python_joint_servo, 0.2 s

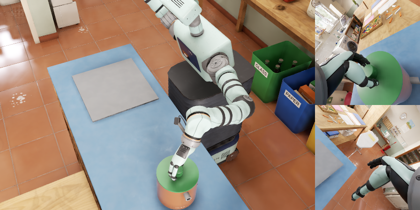R joints 157 71 -75 65 154 -146 87, 502 -277 419, 0 0 -100, 100 0 0, 81, tips 13 -10 103, 18 89 104, 3 90 105. L joints 84 97 -39 65 107 -97 51, 580 606 150, 1 0 -100, -87 -50 0, 48, tips 12 -9 105, 18 -69 106, 4 -69 106. Torso joints 107. Base. Camera 922 1114 1126, -32 -61 -73, -88 47 -1
right.servo_j([2.742, 1.244, -1.302, 1.127, 2.685, -2.549, 1.521])
right.gripper.move(0.081)
right.move_thumb(0.013, -0.010, 0.103)
right.move_index(0.018, 0.089, 0.104)
right.move_middle(0.003, 0.090, 0.105)
left.servo_j([1.475, 1.688, -0.681, 1.141, 1.872, -1.700, 0.889])
left.gripper.move(0.048)
left.move_thumb(0.012, -0.009, 0.105)
left.move_index(0.018, -0.069, 0.106)
left.move_middle(0.004, -0.069, 0.106)
torso.move(0.107)
base.move(0.000, 0.000, 0.000)

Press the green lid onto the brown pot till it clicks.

left.servo_j([1.525, 1.668, -0.674, 1.110, 1.867, -1.757, 0.892])
left.gripper.move(0.047)
left.move_thumb(0.013, -0.010, 0.105)
